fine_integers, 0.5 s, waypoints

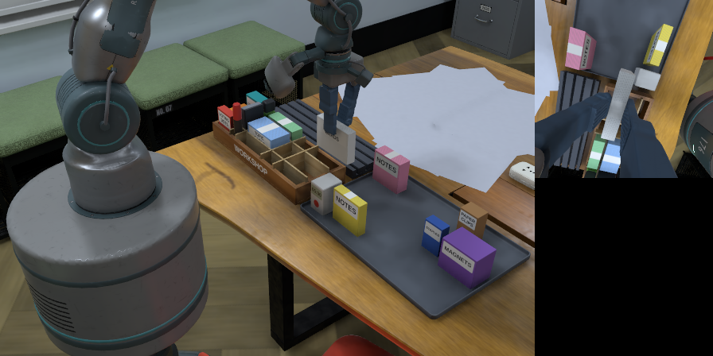R 421 -241 932, 0 0 -100, -93 36 0, 20. Base. Camera -513 -756 1556, 66 48 -58, 57 -82 -3
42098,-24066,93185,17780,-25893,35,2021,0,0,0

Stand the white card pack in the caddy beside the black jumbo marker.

41926,-6683,94068,17793,-25923,-218,1643,9,-13,-1
